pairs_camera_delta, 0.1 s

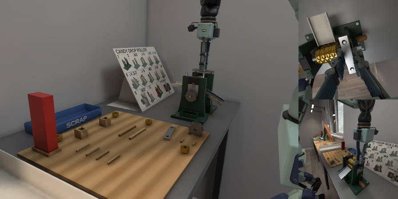R 241 -145 942, -4 96 26, 49 -21 85, 20. Base. Camera 312, 3 -96 -28

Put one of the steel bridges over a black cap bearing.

position x=+0 y=+6 z=+2 grip=-7 | base forward=+0 left=+0 turn_left=+0.0
